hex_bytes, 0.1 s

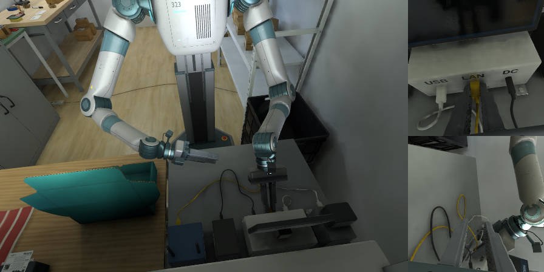R 10 665 470, 95 32 0, 31 -93 -21, 28. L 206 742 284, 8 76 -64, -99 0 -12, 15. Base. Camera 788, -4 74 67, 100 5 0

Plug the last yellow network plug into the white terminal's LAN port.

800800800800800800C86800800800800800800C66800800800
